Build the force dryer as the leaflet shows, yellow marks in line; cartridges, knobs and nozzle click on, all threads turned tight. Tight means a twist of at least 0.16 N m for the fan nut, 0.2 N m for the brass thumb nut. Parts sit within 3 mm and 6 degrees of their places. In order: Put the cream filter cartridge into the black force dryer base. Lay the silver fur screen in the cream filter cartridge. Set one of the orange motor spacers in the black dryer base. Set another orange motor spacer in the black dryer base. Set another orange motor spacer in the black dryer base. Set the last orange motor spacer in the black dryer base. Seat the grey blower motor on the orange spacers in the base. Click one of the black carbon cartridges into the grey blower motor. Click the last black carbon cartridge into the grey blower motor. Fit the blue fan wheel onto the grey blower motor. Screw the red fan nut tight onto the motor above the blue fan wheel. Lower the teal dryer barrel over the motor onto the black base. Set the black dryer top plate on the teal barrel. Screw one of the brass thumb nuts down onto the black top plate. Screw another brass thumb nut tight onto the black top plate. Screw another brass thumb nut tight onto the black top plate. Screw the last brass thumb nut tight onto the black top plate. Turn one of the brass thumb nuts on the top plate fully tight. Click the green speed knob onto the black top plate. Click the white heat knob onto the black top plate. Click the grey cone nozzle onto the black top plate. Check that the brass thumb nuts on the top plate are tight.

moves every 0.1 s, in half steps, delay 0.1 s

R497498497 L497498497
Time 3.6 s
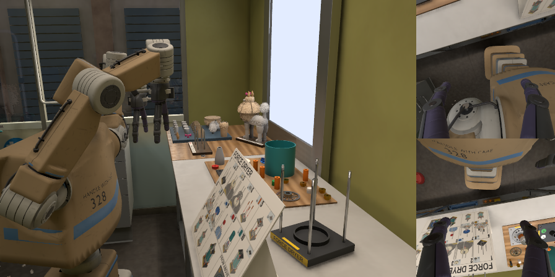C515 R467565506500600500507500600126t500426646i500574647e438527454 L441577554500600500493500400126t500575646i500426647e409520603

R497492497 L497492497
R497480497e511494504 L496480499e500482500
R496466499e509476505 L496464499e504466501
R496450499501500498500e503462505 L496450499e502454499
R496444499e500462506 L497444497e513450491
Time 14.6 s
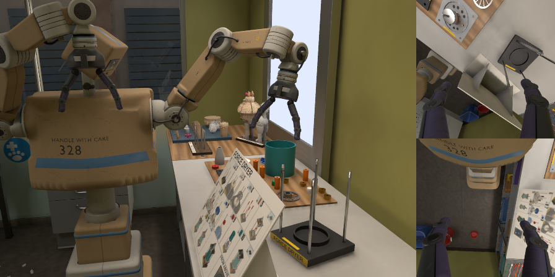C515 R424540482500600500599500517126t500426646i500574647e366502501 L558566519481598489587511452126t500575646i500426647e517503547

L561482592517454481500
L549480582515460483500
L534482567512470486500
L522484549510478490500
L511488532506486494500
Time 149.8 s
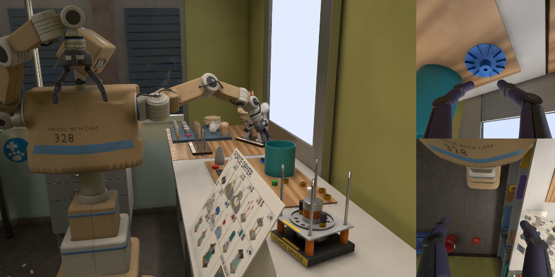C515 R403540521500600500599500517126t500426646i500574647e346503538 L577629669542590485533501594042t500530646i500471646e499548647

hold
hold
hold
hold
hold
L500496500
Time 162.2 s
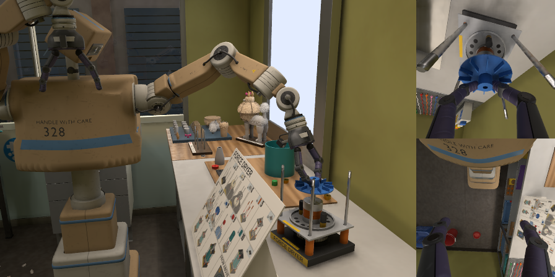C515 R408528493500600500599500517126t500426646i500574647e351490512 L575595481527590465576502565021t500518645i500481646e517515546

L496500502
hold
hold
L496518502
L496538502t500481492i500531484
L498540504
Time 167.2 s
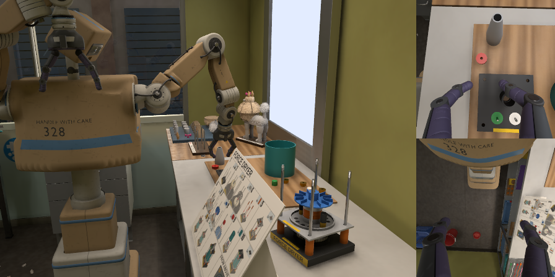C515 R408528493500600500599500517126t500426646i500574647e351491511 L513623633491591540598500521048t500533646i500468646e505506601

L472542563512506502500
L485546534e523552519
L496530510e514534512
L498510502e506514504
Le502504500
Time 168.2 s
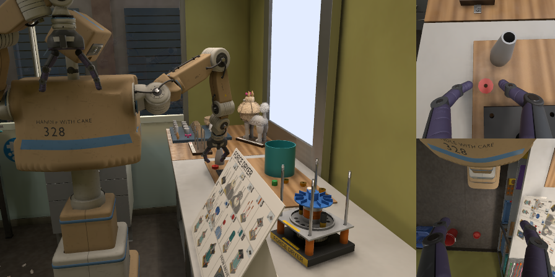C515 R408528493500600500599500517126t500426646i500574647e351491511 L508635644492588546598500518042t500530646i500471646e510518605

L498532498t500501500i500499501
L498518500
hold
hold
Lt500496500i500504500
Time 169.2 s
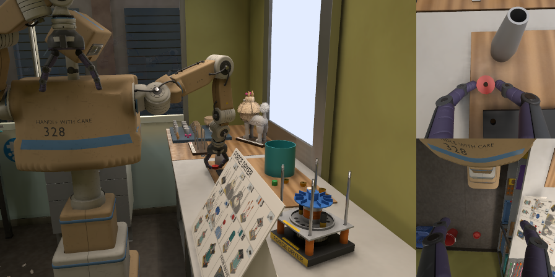C515 R408528493500600500599500517126t500426646i500574647e351491511 L509640644492588546598500518030t500524646i500477647e512523605

Li500505498
Lt500490497i500516494
Lt500483494i500526489
Lt500486495i500520493
Lt500492497i500511497
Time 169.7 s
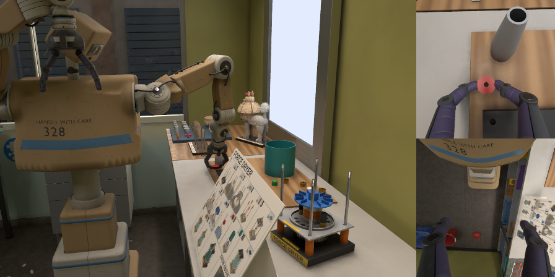C515 R408528493500600500599500517126t500426646i500574647e351491511 L509640644492588546598500518026t500523646i500480646e512523605

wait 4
L498500500
hold
Lt500491497i500513496
Lt500489496i500516494
Lt500487495i500518493
L498494500t500484494i500523491
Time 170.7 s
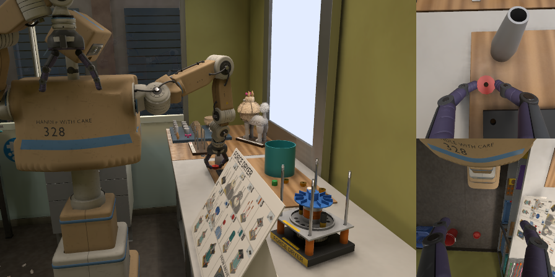C515 R408528493500600500599500517126t500426646i500574647e351491511 L509641644492588546598500518026t500522645i500480646e512523605

L498474500500500500500t500483493i500525489
L498448502t500484494i500523490
L498428502t500491497i500514495
L496420502t500492498i500513496
L498428500t500490497i500516495
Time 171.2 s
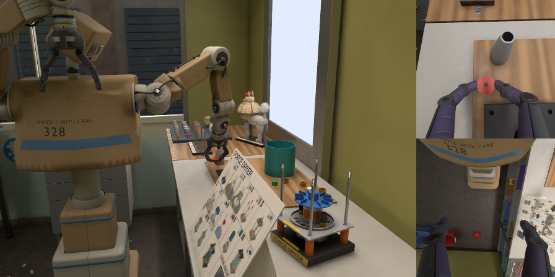C515 R408528493500600500599500517126t500426646i500574647e351491511 L509627644492588546598500518026t500523645i500480646e506510603

L498448500t500487496i500518493e474460493
L498472502t500489496i500516494
Lt500492498i500511497
L498498502
hold
B501500500
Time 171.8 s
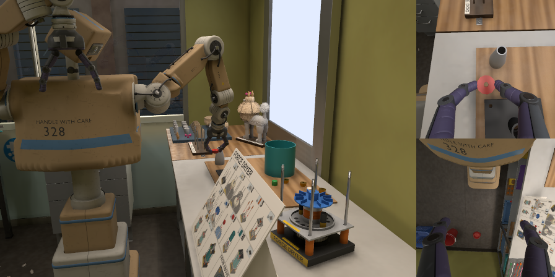C515 R408528493500600500599500517126t500426646i500574647e351491511 L509621644492588546598500518027t500523646i500480646e503505602

B506502500
B515506500
B525510500
B534514500
B542516500
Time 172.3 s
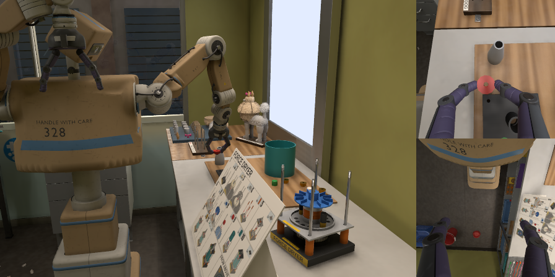C515 R412528487500600500599500517126t500426646i500574647e357491503 L513621637492588546598500518027t500523646i500479646e508505593

B547518500
B548518501
B547519501
B542517500
B535514500
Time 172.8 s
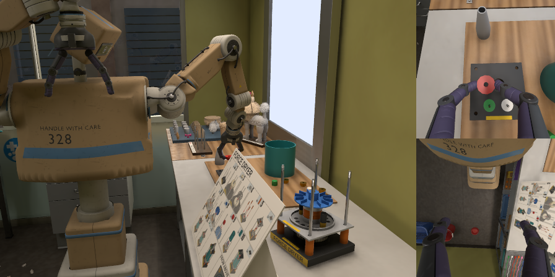C515 R426528464500600500599500517126t500426646i500574647e369491481 L526621614492588546598500518027t500523646i500479646e521505571

B527510500
B516506500
hold
hold
hold
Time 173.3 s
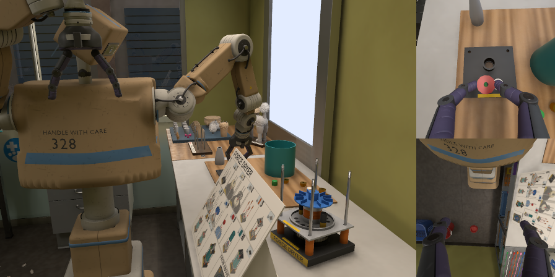C515 R431528455500600500599500517126t500426646i500574647e373490474 L531621606492588546598500518027t500523646i500479646e525505564

hold
hold
hold
hold
hold
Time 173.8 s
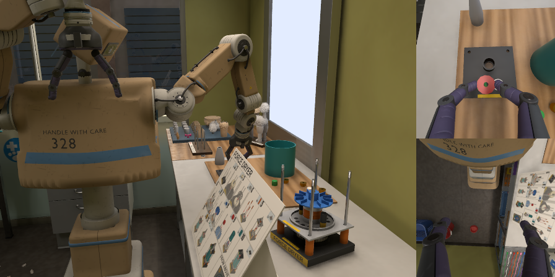C515 R431528455500600500599500517126t500426646i500574647e374491473 L531621606492588546598500518027t500523646i500479646e525505564

L507482478500484500500
L519464449500466500500
L526452429500452500500t500491497i500513496
L530446419498446500500t500489496i500516494
L530442417498442500500t500487495i500519493
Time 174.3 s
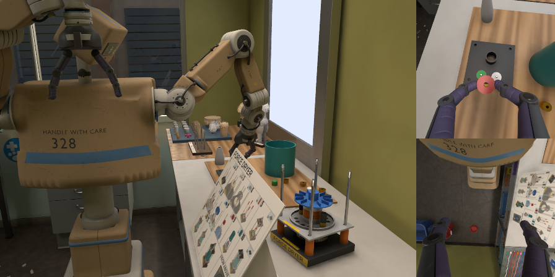C515 R431528455500600500599500517126t500426646i500574647e374491474 L535614595480588543591500542027t500523646i500479646e526500556

L532440415498440500500t500485494i500522491
L530442417498442502500t500484494i500524490
L532442415498440502500t500482493i500527488
L532444413496440500500
L530448415496440500500
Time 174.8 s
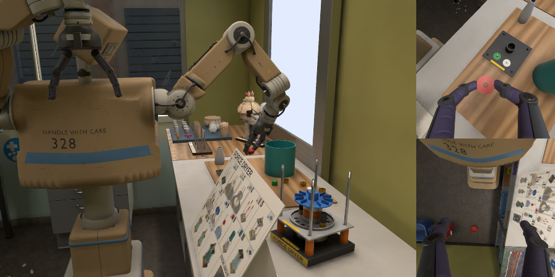C515 R431528455500600500599500517126t500426646i500574647e374491474 L543599572462588526557500582025t500522645i500480646e526496548

L532448413498438500500
L531452411498436500500
L531458409496436500500
L533462407496434500500
L533468407498432500500
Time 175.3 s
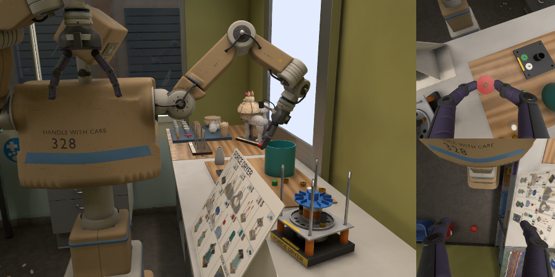C515 R431528455500600500599500517126t500426646i500574647e373491474 L552587547454589501504501600025t500522645i500480646e529498546

L531474407498434500500
L531478407496434498500
L531482403496432498500
L531488403498430498500e513544546
L529494405498432498500e515546540
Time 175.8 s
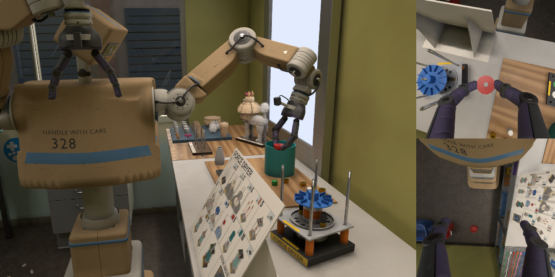C515 R431528456500600500599500517126t500426646i500574647e373491474 L561581521463589474447503585025t500522645i500480646e532506555

L531496401498432498500e515546534
L531498401498432498500e521550523
L531500401498430498500e526552509
L531504401498432498500
L527522411498438496500
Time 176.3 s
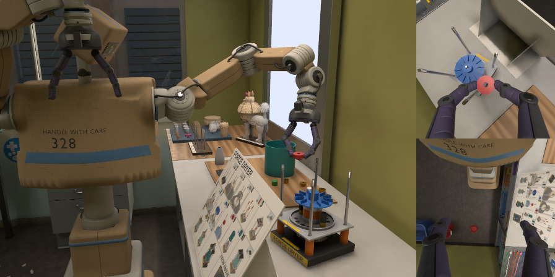C515 R431528455500600500599500517126t500426646i500574647e373490474 L571582495485589458408503538025t500522645i500480646e537518559

L522544427498448496500
L513556454498468498500
L503554482498486498500
L498532498
L496508502500500498500
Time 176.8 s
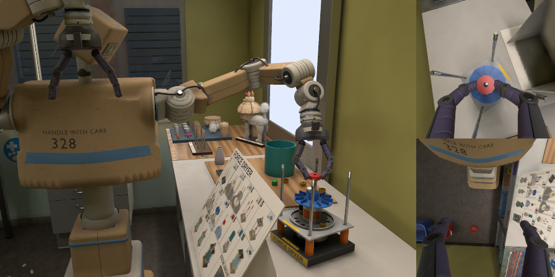C515 R431528455500600500599500517126t500426646i500574647e373490474 L575593481500589454400504508025t500522645i500480646e542528558

Lt500488496i500519493
L498498502t500493498i500511496
L498500502
L498506502
L496514504
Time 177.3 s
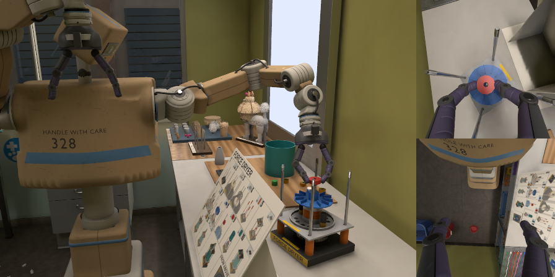C515 R431528455500600500599500517126t500426646i500574647e373490474 L576594481500589454400504508027t500522646i500479646e542528557

L496518502
L498514502
L498508502t500491497i500513496
Lt500492498i500511497
hold
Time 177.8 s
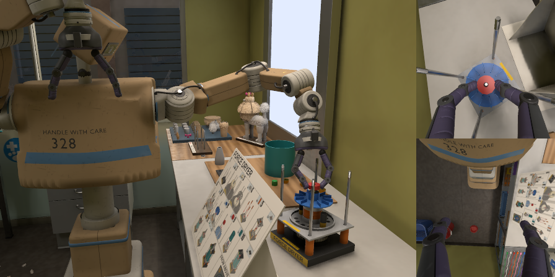C515 R431528455500600500599500517126t500426646i500574647e373490474 L575598481500589455400504508027t500522646i500479646e542529558

Lt500490497i500515495
Lt500492497i500512496
hold
L498498502
L498500502
L498500502508500498500
L500500500520502497500t500490497i500514495
L500498498530502499500t500488496i500517493
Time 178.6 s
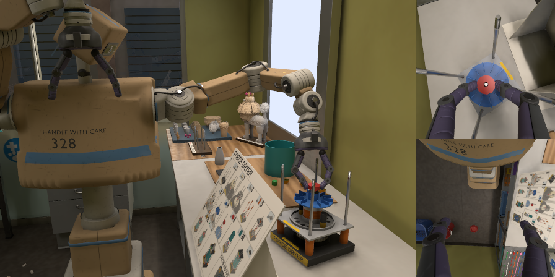C515 R431528456500600500599500517126t500426646i500574647e374490474 L575599481501592460401505509026t500523645i500480646e544529554

L500498496534500499500t500486495i500520492e524502423
L498498498532500499500t500484494i500522491e518492419
L498498500530500499500t500482493i500524490e508478426
L498498502530500499500t500481493i500525489
L498498500530500499500e486442412
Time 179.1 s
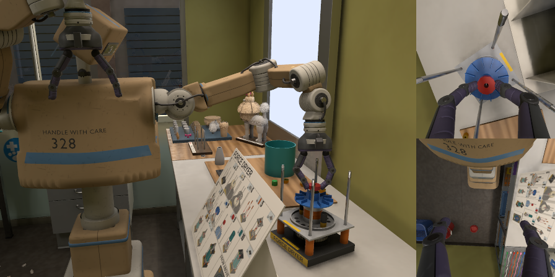C515 R431528455500600500599500517126t500426646i500574647e374490474 L576599481501599487401502510025t500523645i500481646e547524535

L496500498528500499500
L496500498518500499500
hold
hold
hold
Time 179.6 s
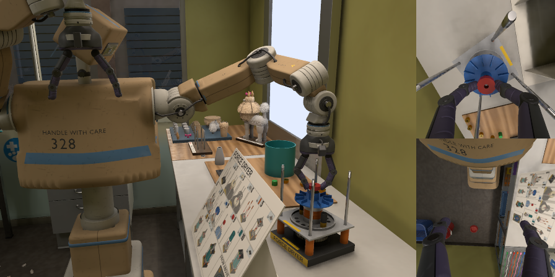C515 R431528456500600500599500517126t500426646i500574647e374491474 L576599481501600500400501510025t500522645i500481646e544517524

L494500502t500477491i500530486
L494502502500508500500t500467483i500543473e496490496
L494502502500546502500t500466482i500545471e490480492
L494502502500588502500t500465481i500546470
L496502502500608500500
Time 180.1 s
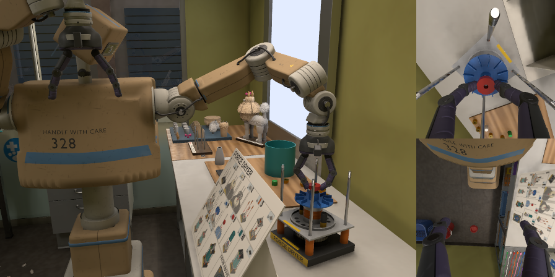C515 R431528456500600500599500517126t500426646i500574647e373490474 L575599480500600500408500539024t500521645i500480645e543514523

L496502502500616500500
L496502502502616500500
L496502502502614500500
L496502502502614500500
L496502504502614500500
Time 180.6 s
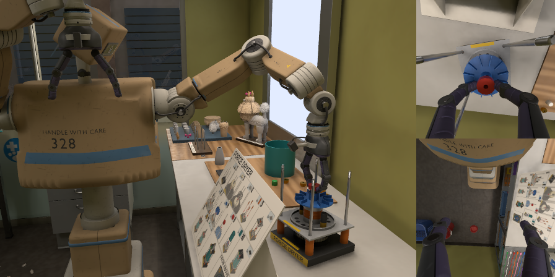C515 R431528456500600500599500517126t500426646i500574647e374491474 L575599480501600500486500599024t500521645i500480645e540509521

L496502504502614500500
L496502504502614500500
L496502504502614500500
L496502504502616500500
L496502504502616500500
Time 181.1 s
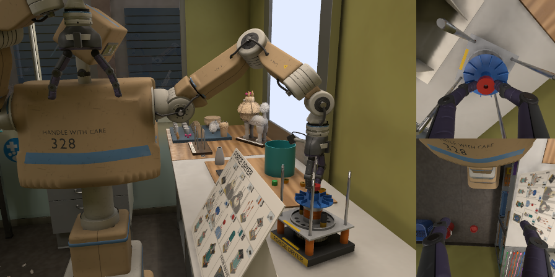C515 R431528456500600500599500517126t500426646i500574647e374491474 L575599480501600500578499563024t500521645i500480645e536504518

L496502504502614500500
L496502504502616500500e483486474
L498502504500614500500
L496500504500616500500e494496488
L498500504500616500500e502504498
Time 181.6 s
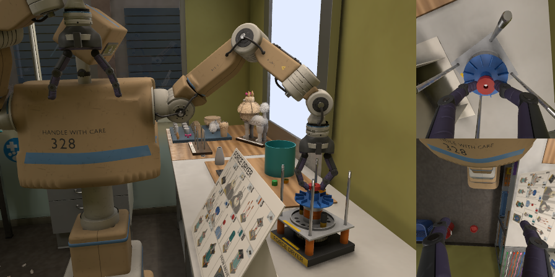C515 R431528455500600500599500517126t500426646i500574647e374491474 L575599480501600500595500467024t500521645i500480645e532501514

L498502502500616500500e506506502
L496502502500614498500e504504500
L496502502500616498500e502504498
L498502502500614500500e502504498
L498502502500616502500e504506498
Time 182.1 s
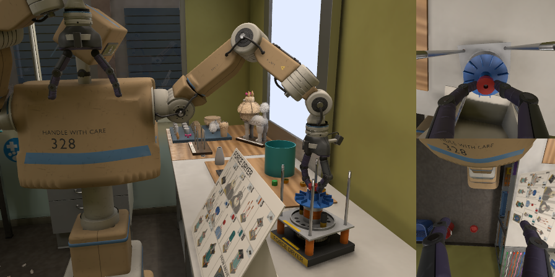C515 R431528456500600500599500517126t500426646i500574647e374491474 L575599481501600500521500402024t500521645i500480645e532501514

L496502502500614500500e504504498
L496502502500614500500e502504498
L496502502500618500500e504504498
L496502502500614502500e504506498
L496502502500614502500t500474488i500538480
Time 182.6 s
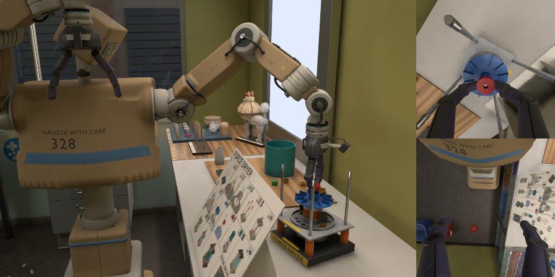C515 R431528456500600500599500517126t500426646i500574647e374491474 L575599481501600500427501431024t500521645i500480645e532501514

L496502502500616502500t500491497i500514496e496500484
L496502502500610500500t500501500i500499500
L496502502500570500500t500503500i500497500
Lt500505500i500496500
Lt500507500i500493500
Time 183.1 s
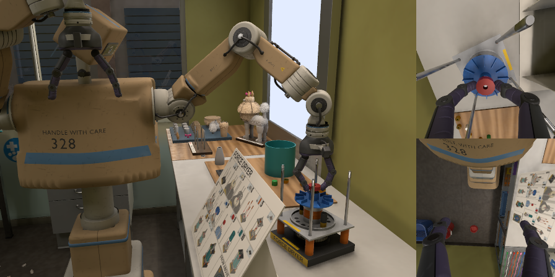C515 R431528455500600500599500517126t500426646i500574647e374491474 L575600480501600500400501496031t500524645i500477646e530500511

Lt500506501
Lt500503501i500496501
L496494502
L496494502
L496492502
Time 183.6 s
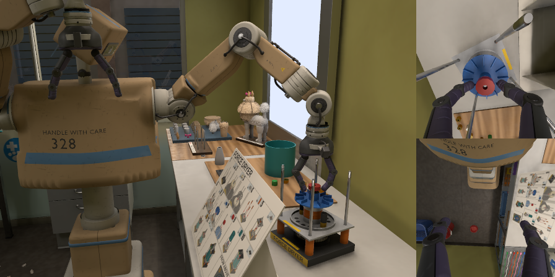C515 R431528455500600500599500517126t500426646i500574647e373490474 L575600481501600500400501496042t500530646i500471647e530499511

hold
hold
hold
L498496502500456500500
L498496502500410500500
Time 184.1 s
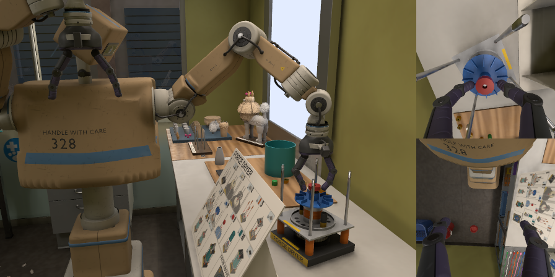C515 R431528455500600500599500517126t500426646i500574647e373490474 L575599481500600500401500485042t500530646i500471647e530499512

L498496502500388500500
L498496502500388500500
L496496502500386500500
L496496502500388500500
L496496502498388500500
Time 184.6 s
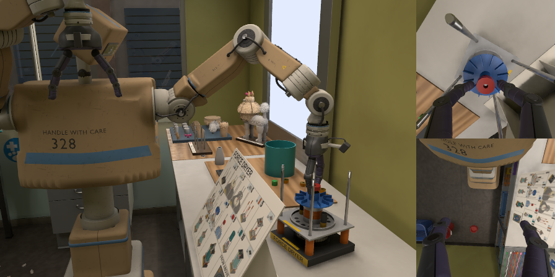C515 R431528456500600500599500517126t500426646i500574647e373490474 L575599481500600500462500408042t500530646i500471647e534503517

L498494502498390500500
L498494502500388500500
L498496502500386500500
L496498502500388500500
L496496502500386500500
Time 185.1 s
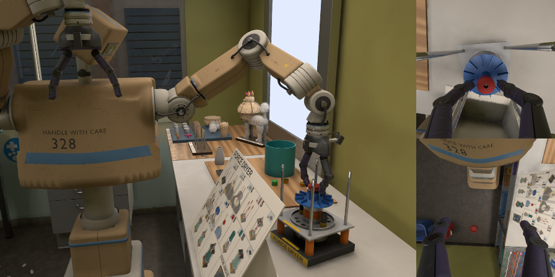C515 R431528455500600500599500517126t500426646i500574647e373490474 L575599481500600499558499419042t500530646i500471647e539507521

L498496502500388500500
L498496502500386500500
L496498502500386500500
L496498502500388500500
L496496502500386500500
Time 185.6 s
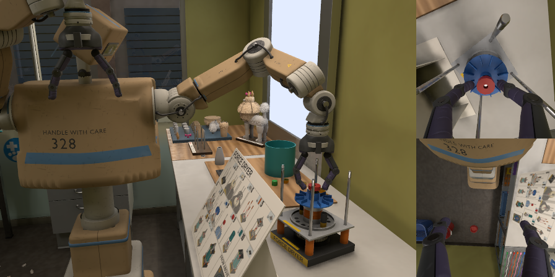C515 R431528455500600500599500517126t500426646i500574647e373490474 L575599481501600500600499506042t500530646i500471647e542513523

L496496502500386500500e506512496
L496496502500386500500e500502494
L498498502500388500500t500496500i500505500e500500492
L498498502500388500500e500500492
L496496502500388500500t500496500i500505500
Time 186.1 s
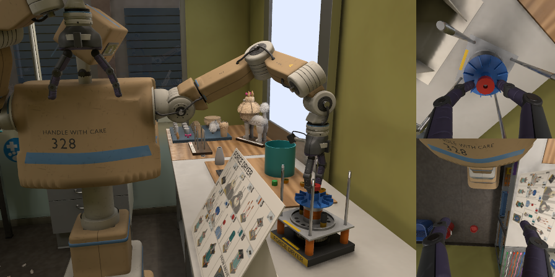C515 R431528455500600500599500517126t500426646i500574647e373490474 L575599481500600501547499588036t500527646i500474647e543514523

L496496502500386498500t500496500i500505500e498500496
L498496504498396498500t500496501i500505500
L498496504498434500500t500496501i500506500
L496496502500474500500t500495500i500501499
Lt500493497i500511496
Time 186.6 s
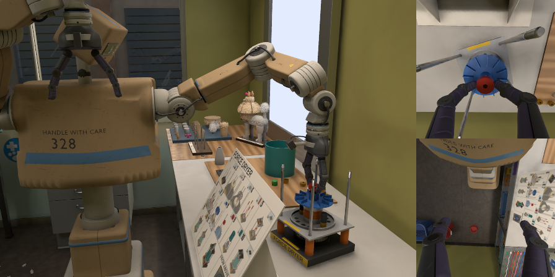C515 R431528456500600500599500517126t500426646i500574647e373490474 L575599481501600501477500597029t500522647i500477647e543515523

L496498502500500500500t500480491i500531486
L498498502500508500500t500468483i500547472
L498496502500544500500t500465481i500550467
L496496502500584500500t500466480
L496496504500602500500
